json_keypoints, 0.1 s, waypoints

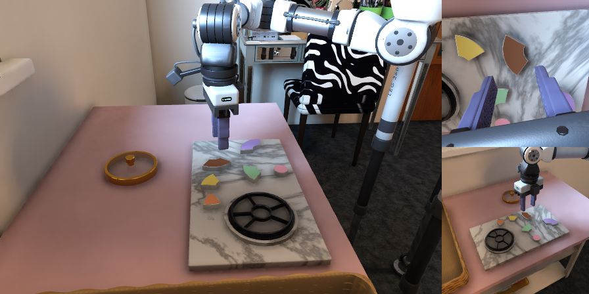R 664 133 89, -1 0 -100, 16 -99 -1, 45. Base. Camera 698 718 413, -5 -86 -51, -100 6 0
{"arm": {"points": [665.0, 132.1, 209.5, 658.4, 164.7, 89.6, 669.1, 100.4, 89.3]}, "base": [0.0, 0.0, 0.000]}

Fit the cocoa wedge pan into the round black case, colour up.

{"arm": {"points": [673.6, 133.6, 179.7, 667.9, 164.9, 59.9, 678.5, 103.6, 59.5]}, "base": [0.5, -0.6, 0.000]}
